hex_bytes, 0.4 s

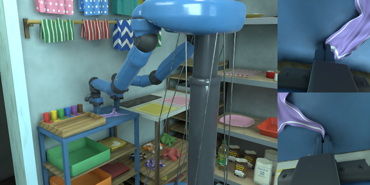R -167 580 1850, -2 100 -2, -73 0 68, 5. L -292 580 1718, 2 100 2, 74 0 -67, 6. Base. Camera 1323, 0 24 97, 100 1 0

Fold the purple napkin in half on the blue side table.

800800800800800800FF98057FC7F47F18137FDFCC800800800
